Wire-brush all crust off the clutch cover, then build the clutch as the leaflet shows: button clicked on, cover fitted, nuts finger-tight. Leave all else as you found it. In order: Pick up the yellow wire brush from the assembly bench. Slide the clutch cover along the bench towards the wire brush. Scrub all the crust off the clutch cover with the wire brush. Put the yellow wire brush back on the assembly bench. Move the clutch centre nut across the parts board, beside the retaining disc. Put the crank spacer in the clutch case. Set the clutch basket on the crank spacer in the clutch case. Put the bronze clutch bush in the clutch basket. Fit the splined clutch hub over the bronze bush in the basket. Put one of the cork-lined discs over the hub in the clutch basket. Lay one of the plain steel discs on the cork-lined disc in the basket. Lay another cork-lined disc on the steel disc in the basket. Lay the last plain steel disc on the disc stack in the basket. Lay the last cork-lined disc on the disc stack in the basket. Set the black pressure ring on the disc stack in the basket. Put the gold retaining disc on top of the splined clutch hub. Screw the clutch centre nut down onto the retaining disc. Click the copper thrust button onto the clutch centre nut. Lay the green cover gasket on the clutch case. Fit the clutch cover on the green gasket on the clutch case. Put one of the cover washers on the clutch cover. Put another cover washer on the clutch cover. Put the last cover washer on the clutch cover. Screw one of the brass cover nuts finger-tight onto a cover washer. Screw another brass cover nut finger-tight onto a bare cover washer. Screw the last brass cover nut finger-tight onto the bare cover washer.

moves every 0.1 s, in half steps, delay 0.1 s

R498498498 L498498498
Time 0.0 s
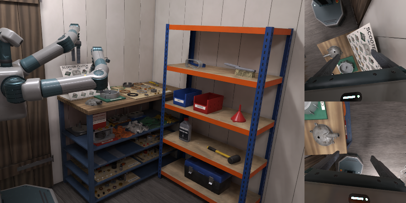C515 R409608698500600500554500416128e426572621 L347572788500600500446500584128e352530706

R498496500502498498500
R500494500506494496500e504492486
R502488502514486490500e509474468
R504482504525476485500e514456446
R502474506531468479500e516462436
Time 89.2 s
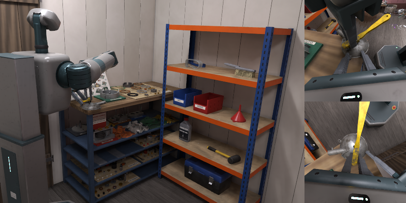C515 R386635726511599496401511493021e434548666 L378642727569567471462499408047e260563715

R509504410506500500500
R505506460502500500500
R499506520502500500500
R496504564502498500500
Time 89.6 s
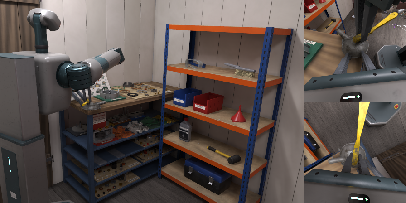C515 R388635714512599502401512493021e445542664 L378642727568567471462499408047e260563715

R496504568504498498500
R501504520506498498500
R505506462508500500500
R511510418510500502500
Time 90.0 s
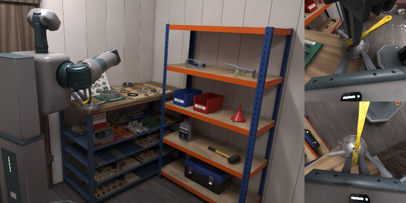C515 R386634723512599503401513493021e439545665 L378642727569567471462499408047e260563715

R513510412506498504500
R507508460504498502500
R503502522502500502500
R498498564502500502500
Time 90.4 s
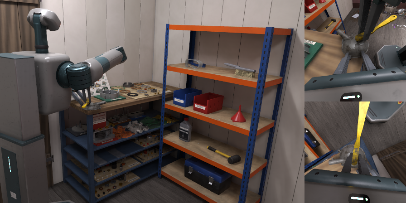C515 R388635711511599510401511493021e449541662 L378642727568567471462499408047e260563715

R500498568504500502500
R503502518506498502500
R509510462510498502500
R513516420510498502500e547476482
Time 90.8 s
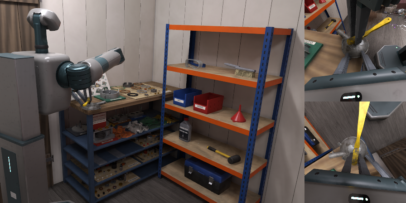C515 R387634721509599511401510493021e445543663 L378642727569567471462499408047e260563715

R513518414506500502500e545482481
R507512462504500502500
R503502520504500502500
R500494562504498502500
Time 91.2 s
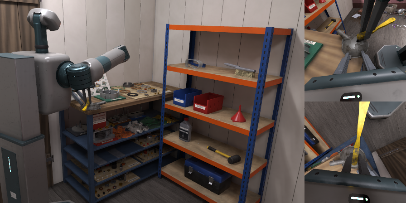C515 R389636709508598518401509493021e453539660 L378642727568567471462499408047e260563715

R500492570504498502500
R503500522504500504500
R511512468504500506500
R516520426504500506500
